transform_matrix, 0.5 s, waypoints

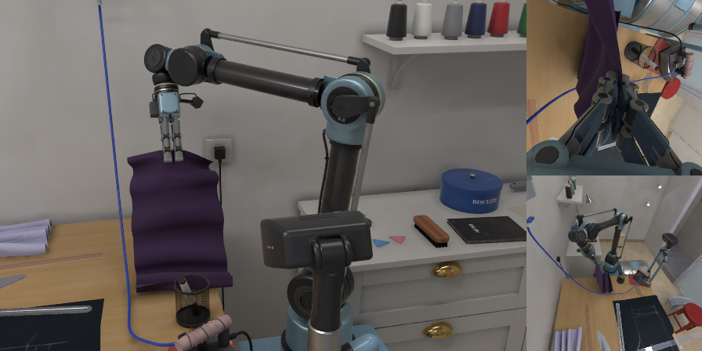R 483 341 1119, -48 -1 -88, -88 -3 48, 2. Camera -948 436 1636, 90 -21 -37, -22 -97 1
matrix: 0.032 -0.876 -0.482 0.483 -0.999 -0.029 -0.014 0.341 -0.002 0.482 -0.876 1.119; gripper: 0.002

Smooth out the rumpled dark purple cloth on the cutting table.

matrix: 0.067 -0.889 -0.453 0.568 -0.998 -0.058 -0.034 0.353 0.004 0.454 -0.891 1.034; gripper: 0.000
